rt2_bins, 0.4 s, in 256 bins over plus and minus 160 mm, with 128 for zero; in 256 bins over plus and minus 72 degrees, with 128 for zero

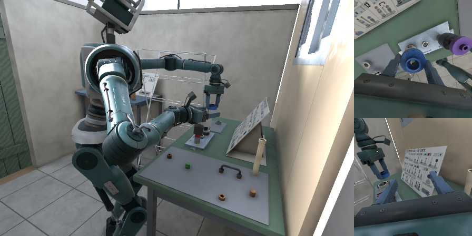R 459 -186 236, 94 33 -3, 33 -94 0, 80. L 575 35 204, 0 -1 -100, -97 -23 1, 59. Base. Camera 101 -912 458, 26 91 -31, 97 -25 7

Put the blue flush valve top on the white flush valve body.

0 154 194 117 128 128 115 69 128 128 128 128 128 128 142 128 128 128
